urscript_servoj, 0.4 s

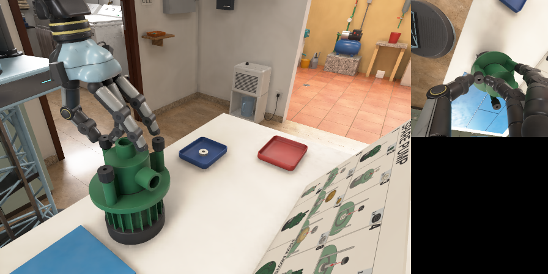R joints 39 15 34 129 -13 32 -4, 557 -63 210, 12 2 -99, 98 13 12, 19, tips 0 -23 176, 30 95 176, 0 19 178, -30 95 177. Torso joints 565. Base. Camera 897 -411 467, -29 81 -51, 94 35 3
servoj([0.6762, 0.2640, 0.5903, 2.2567, -0.2184, 0.5603, -0.0674])
rq_move(224)
set_thumb([0.000, -0.023, 0.176])
set_index([0.030, 0.095, 0.176])
set_middle([0.000, 0.019, 0.178])
set_ring([-0.030, 0.095, 0.177])
set_torso([0.565])
set_base([0.000, 0.000, 0.0000])

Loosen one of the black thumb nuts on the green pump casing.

servoj([0.8625, 0.3277, 0.7727, 2.2241, -0.2259, 0.6200, -0.7314])
rq_move(249)
set_thumb([0.000, -0.010, 0.171])
set_middle([0.000, 0.001, 0.171])
set_ring([-0.030, 0.095, 0.176])
set_base([0.000, 0.000, -0.0002])
